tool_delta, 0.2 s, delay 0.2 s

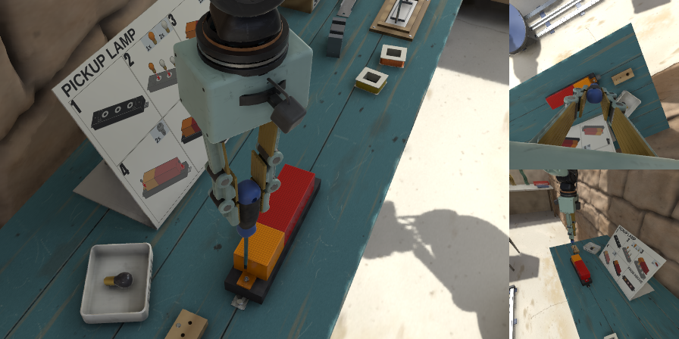R -12 563 452, 0 100 0, -87 0 -50, 31. Camera 801, 0 75 67, 100 0 0

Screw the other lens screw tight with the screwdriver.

R500499503500500499491
